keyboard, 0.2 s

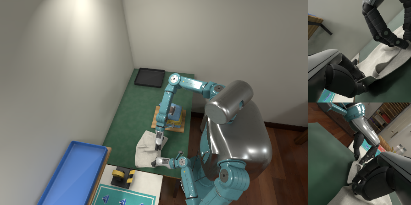R -23 1160 501, -6 98 -20, -28 -21 -94, 0, tips 16 44 122, 21 56 125, 4 55 123. L -48 1170 383, -44 90 3, 89 44 -13, 0, tips 14 -38 125, 21 -52 126, 4 -54 125. Base. Camera 1195, -4 78 62, 100 5 0

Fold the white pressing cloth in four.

L> a2 r1 z10 thumb 1 3 0 index 0 -8 1 middle 0 -1 0
